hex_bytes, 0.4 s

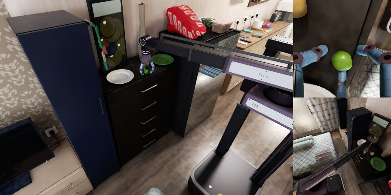R -10 666 1131, 0 100 0, 36 0 -93, 61, tips 0 -39 147, 33 19 147, -33 19 147. Camera 1719, 0 64 77, 100 1 0

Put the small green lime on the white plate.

800800800800800800A5680084A8007C07D77FF8467D7806
